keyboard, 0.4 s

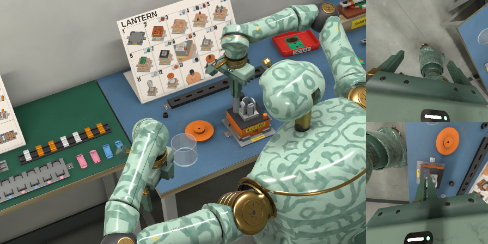R 74 1272 1391, 0 100 0, -70 0 72, 4. L -151 1254 1009, 0 100 0, 46 0 89, 110. Base. Camera 1471, -5 71 71, 100 7 0

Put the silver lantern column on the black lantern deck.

R> d19 r14 w21 q38 x4
